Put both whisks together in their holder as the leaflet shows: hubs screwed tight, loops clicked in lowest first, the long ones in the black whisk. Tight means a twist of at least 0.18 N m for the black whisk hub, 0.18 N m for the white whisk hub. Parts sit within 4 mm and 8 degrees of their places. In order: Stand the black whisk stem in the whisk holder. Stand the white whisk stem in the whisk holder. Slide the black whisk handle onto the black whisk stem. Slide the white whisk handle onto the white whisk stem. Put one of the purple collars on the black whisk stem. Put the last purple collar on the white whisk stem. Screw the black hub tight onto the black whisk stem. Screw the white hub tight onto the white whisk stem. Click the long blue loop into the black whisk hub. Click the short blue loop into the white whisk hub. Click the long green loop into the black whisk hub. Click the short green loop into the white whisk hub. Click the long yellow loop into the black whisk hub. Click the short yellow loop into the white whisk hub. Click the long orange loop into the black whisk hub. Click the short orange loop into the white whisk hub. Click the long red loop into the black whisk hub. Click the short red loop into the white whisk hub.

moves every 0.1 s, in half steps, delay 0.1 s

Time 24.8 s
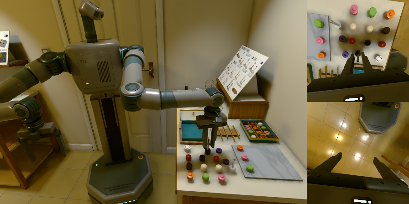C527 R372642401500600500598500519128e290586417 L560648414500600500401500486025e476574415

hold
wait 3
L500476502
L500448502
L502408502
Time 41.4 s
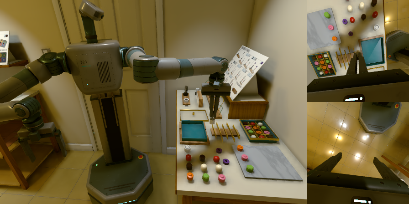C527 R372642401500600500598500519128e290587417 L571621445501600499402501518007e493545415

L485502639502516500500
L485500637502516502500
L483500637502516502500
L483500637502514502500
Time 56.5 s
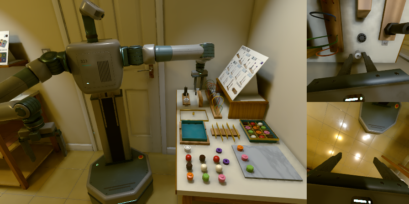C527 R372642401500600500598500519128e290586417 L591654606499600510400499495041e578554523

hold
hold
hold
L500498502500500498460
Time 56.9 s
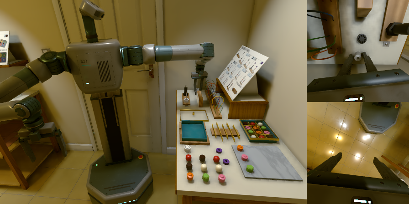C527 R372642401500600500598500519128e290586417 L591656606499599510400499495041e578554524

hold
hold
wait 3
L498474502
L498446502
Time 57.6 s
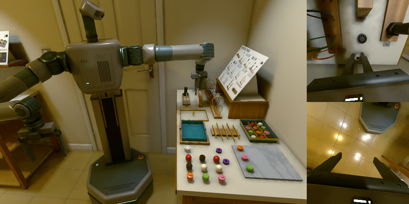C527 R372642401500600500598500519128e290586417 L591656606500599510400500495025e578554524

L498408502
L494384498
L483380479
L467392454
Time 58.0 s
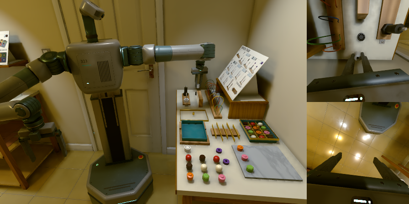C527 R372642401500600500598500519128e290586417 L591643606500599511400500495025e578553519

L449422424
L434448401e487500395
L423468389
L420478384
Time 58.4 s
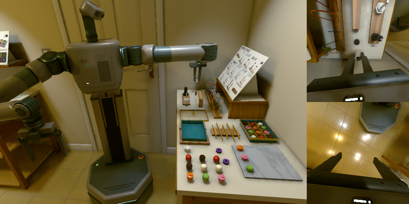C527 R372642401500600500598500519128e290586417 L584628595501599511400501495025e577552504

L420488384
L420498384
L420510384
L419518388
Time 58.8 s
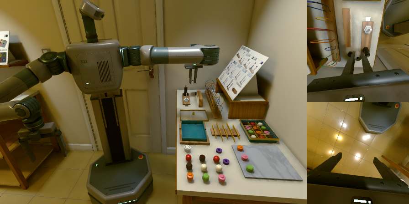C527 R372642401500600500598500519128e290586417 L571625575501599511400501495025e572551484

L430520405
L445514426
L467508458
hold
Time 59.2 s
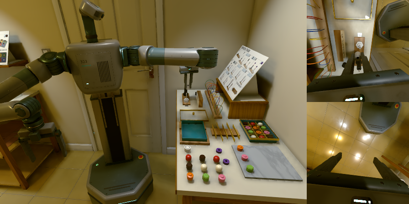C527 R372642400500600500598500519128e290586417 L559628557500599511400501495025e564550468

hold
hold
hold
hold
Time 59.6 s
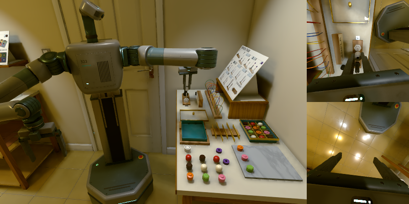C527 R372642401500600500598500519128e290586417 L558629555500599510400500495025e563550465

hold
L498512500
L496524498
L496528498
L498522500
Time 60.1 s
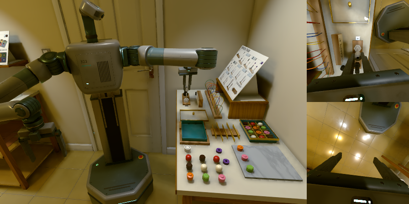C527 R372642401500600500598500519128e290586417 L557631555499599510400500495025e563551465

L498516502e498514496
L498516502
L498522502
L498528502
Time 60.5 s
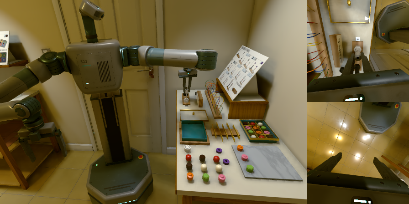C527 R372642401500600500598500519128e290586417 L557635554500599510400500495025e563553465

L498542502
L500552502
L498548502
L498534502
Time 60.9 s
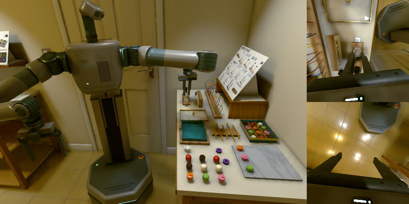C527 R372642401500600500598500519128e290586417 L557642555500599510400500495025e564555467

L498518502
L498510502
L500504502
L500502502500500500513
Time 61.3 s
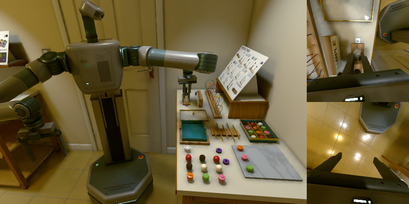C527 R372642401500600500598500519128e290586417 L557647555500599510400500495025e564557467

hold
hold
hold
hold
hold
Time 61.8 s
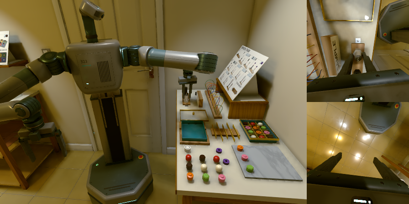C527 R372642401500600500598500519128e290586417 L557647555499599510400500495038e564557467

L498474500
L498448500
L498412494
Re500500500 L499396482500498500504e476466462
L506412446500496500500e453468429
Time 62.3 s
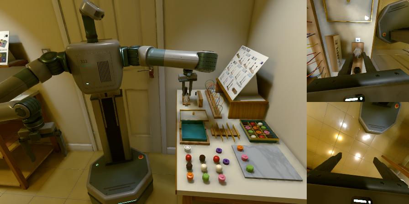C527 R372642401500600500598500519128e290586417 L557640554500599510400500495038e564554466

L510444406498492500500e430476405
L514478377496492500500
L515492365496490500500
L515502367496490500500
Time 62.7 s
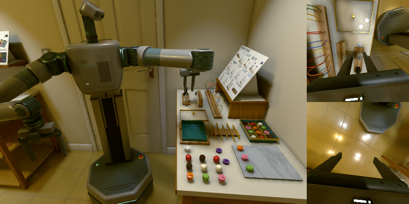C527 R372642401500600500598500519128e290587417 L559628541499600510400500491042e554549452

L517504367496490500500
L517504367496490500500
L519504365496490500500
L517502365496490500500
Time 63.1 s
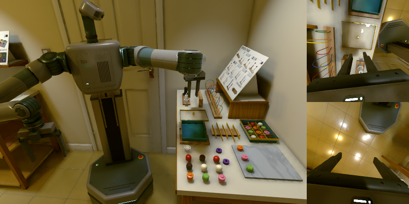C527 R372642401500600500598500519128e290586417 L562629517499600508401500485042e535546434

L517504365496490500500
L517502367496490500500
L517504367496490498500
L517504367496490498500
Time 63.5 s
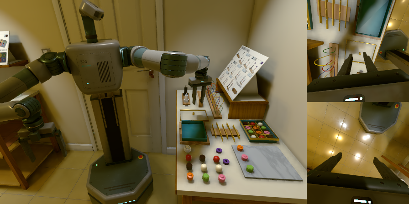C527 R372642401500600500598500519128e290586417 L566630493498600507402500479042e517544424

L517504365494490498500
L519504365494490500500
L519502365494492500500
L519504367496492500500
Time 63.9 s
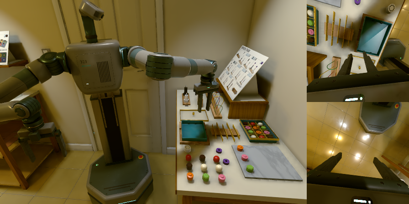C527 R372642401500600500598500519128e290586417 L569630470499600505404500473042e503544418

L517504367496490498500
L517504367496490498500
L519504365494490498500
L519504365494490498500e480510495
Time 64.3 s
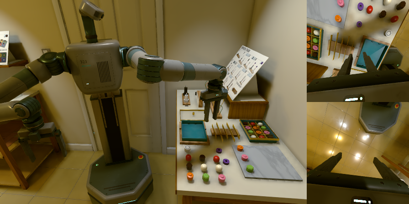C527 R372642401500600500598500519128e290586417 L572631446499600503406500467042e495546416

L519512371494490498500e492512497
L516538389496492498500
L512564413496494500500
L507576448
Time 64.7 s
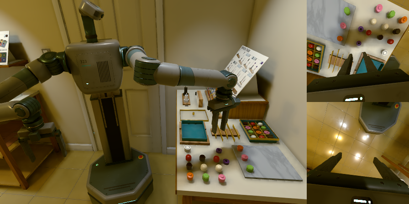C527 R372642401500600500598500519128e290586417 L575634423500600501408500462042e493548415

L505570478
L504548498
hold
hold
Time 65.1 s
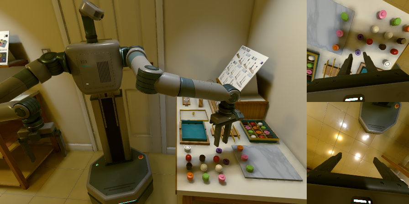C527 R372642401500600500598500519128e290586417 L576646416499600501408499460042e494557415

hold
L498518504
L498538504500500498500
L496552506e500532502
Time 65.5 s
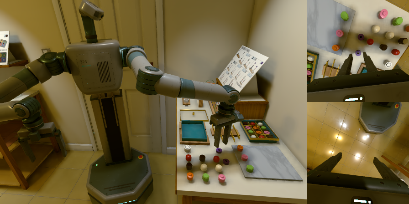C527 R372642401500600500598500519128e290586417 L576647416500600500408500460042e494557415

L496550504498500498500
L498538504
L500526504
L500512502
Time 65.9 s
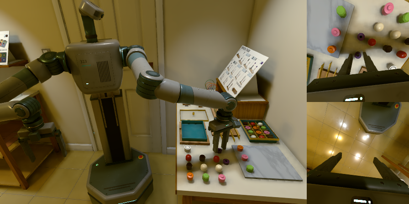C527 R372642401500600500598500519128e290586418 L575656417501600500408500460042e494562415

hold
hold
hold
L500498502500500500460
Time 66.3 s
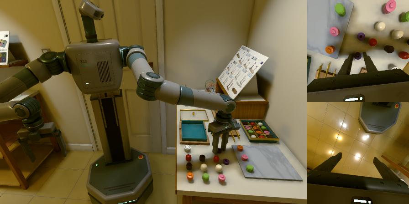C527 R372642401500600500598500519128e290586418 L575658417501600499408500460042e494563416

L500498502500500500460
L500498502500500500460
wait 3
L500476502
L500448502
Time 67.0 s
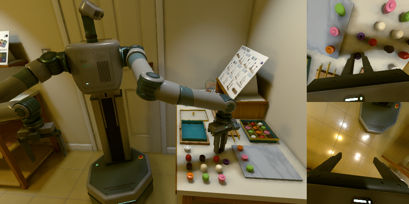C527 R372642401500600500598500519128e290586418 L575658417501600500408500460027e494563416

L500410502
Re502502498 L497386508e492430495
L496382530e494424498
L494398558
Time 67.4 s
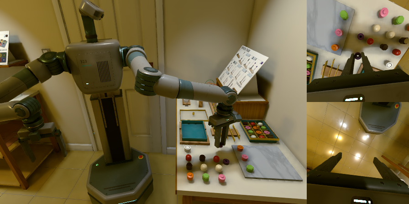C527 R372642401500600500598500519128e290586418 L575645417501600499408501460027e493556415

L492432592
L490464618
L489486634
L489494638e532486508
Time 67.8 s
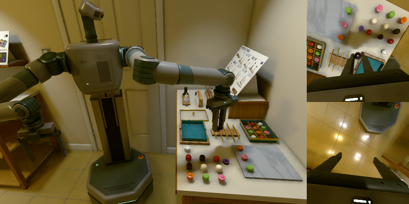C527 R372642401500600500598500519128e290586417 L574631430501600499408501460027e492546415

L487496639e539488511
L487496639
L487496639
L489496640
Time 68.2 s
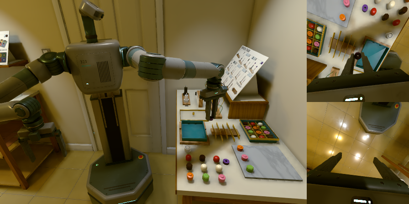C527 R372642401500600500598500519128e290586417 L572631454501600499408500460027e499544417

L489496640
L487496639
L487496639
L487496639
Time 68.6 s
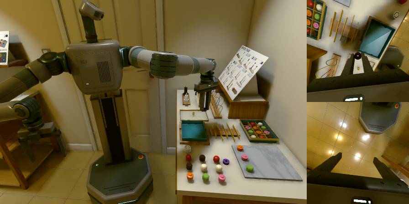C527 R372642401500600500598500519128e290586417 L570630478501600499408500461027e511543421

L487496639
L487496639
L487496639
L487496637
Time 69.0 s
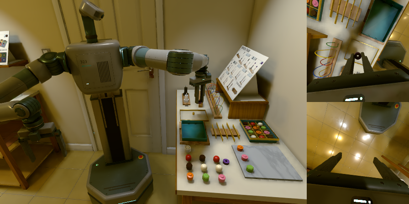C527 R372642401500600500598500519128e290586417 L568630502501600499408500460027e529544430

L487496637
L487496637
L487496639
L487496639
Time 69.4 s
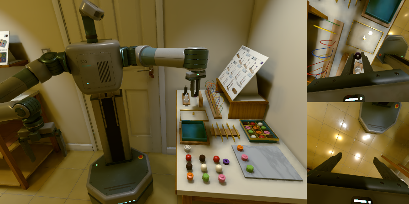C527 R372642401500600500598500519128e290586417 L566629525501600499408500460027e548545446

L487496639
L487494637e578518626
L487494637
L485496637
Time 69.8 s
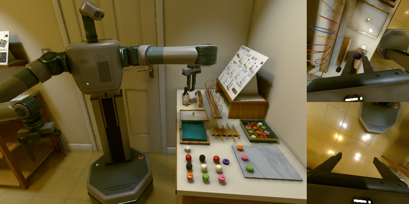C527 R372642401500600500598500519128e290586417 L564629549501600499408500460027e564547468

L485496637
L485496635
L488494615
L490496590
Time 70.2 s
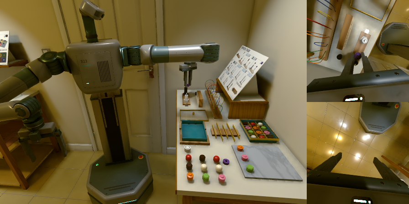C527 R372642401500600500598500519128e290586417 L562628573500600499408500460027e574549492

L493496552
hold
L498498506
L498498502500500498500
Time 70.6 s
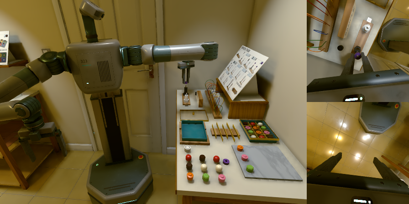C527 R372642401500600500598500519128e290586417 L560628585501600499408500460027e577550503

hold
hold
L500508502
L502516500
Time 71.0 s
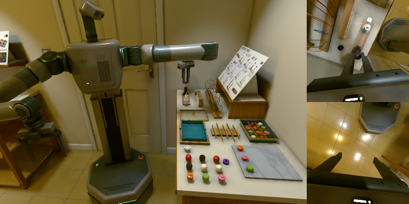C527 R372642401500600500598500519128e290586417 L560628585501600499408501460027e577550504

L502520498
L500516500
L498516500
L498516502
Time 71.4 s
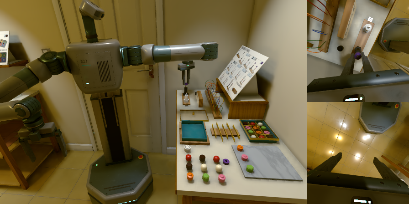C527 R372642401500600500598500519128e290586417 L561631584501600499408501460027e577550504

L498522502
L498526502
L498524502
L498516502
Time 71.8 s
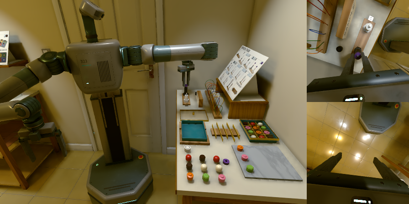C527 R372642401500600500598500519128e290586417 L561635584501600499408501460027e577550505

hold
L498502502500500500513
hold
hold
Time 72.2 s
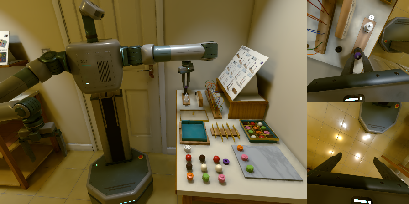C527 R372642401500600500598500519128e290586417 L561637584501600499408501460040e577550505

hold
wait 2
L498476500e499506486
L498452496500500500503
L502432474500498500500
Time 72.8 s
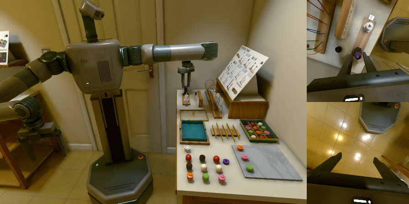C527 R372642401500600500598500519128e290586417 L561637584501600499408501460040e577550505

L504430444500496500500
L506448408500492500500
L508472384500490500500
L511494372500490500500
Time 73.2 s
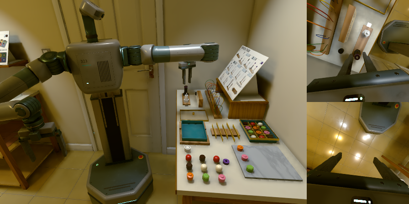C527 R372642401500600500598500519128e290586417 L562626576501600500409501458043e575549494

L511502370498490502500e445494366
L511504370498490502500
L509504370498488500500
L509504368498488500500
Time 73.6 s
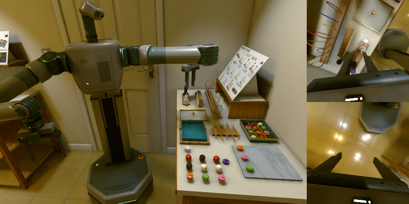C527 R372642401500600500598500519128e290586417 L564625554501600500412501453043e566548471

L509504368498488500500
L511504370500490500500
L511502370500490500500e397500391
L511504370498490500500
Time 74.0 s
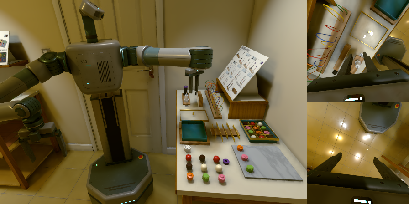C527 R372642401500600500598500519128e290586417 L566626531501600500415501447043e551546449

L511504368498490500500
L511504370498490500500
L511504368500490500500
L511504370498490500500
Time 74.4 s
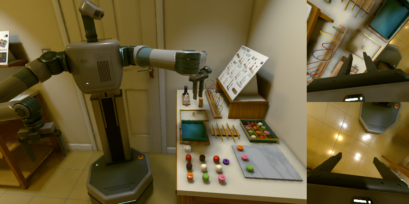C527 R372642401500600500598500519128e290586418 L568627507501600500419501441043e533546432

L511504368498490500500
L511504370498490500500
L513504369498490500500
L513504371498490500500
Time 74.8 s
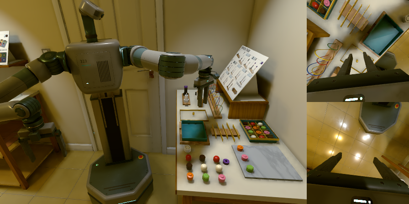C527 R372642401500600500598500519128e290586418 L570628484500600500423500436043e515545422

L513504371498488500500
L511504370500488500500
L511504368500490500500
L513504369498490498500
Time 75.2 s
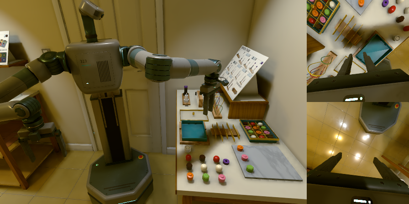C527 R372642401500600500598500519128e290586418 L572629461500600500427500431043e502546417

L513504371498490498500
L513504371498490500500
L513504371498490500500
L513504369498490500500
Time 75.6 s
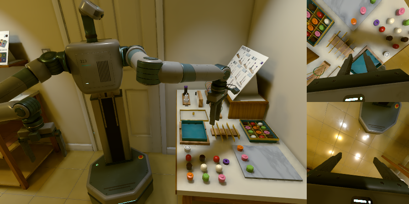C527 R372642401500600500598500519128e290586418 L575630438500600501432501427043e494548415

L513504369498488500500
L513506371498488500500e506512502
Re502504498 L512514375498490498500e514516503
L511538393496492498500
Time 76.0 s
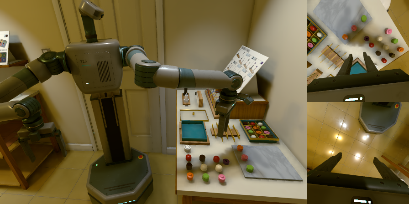C527 R372642401500600500598500519128e290586417 L577631415500600501437501422043e493550415

L510562416496494500500
L507578454
L505572480498498500500
L502544498
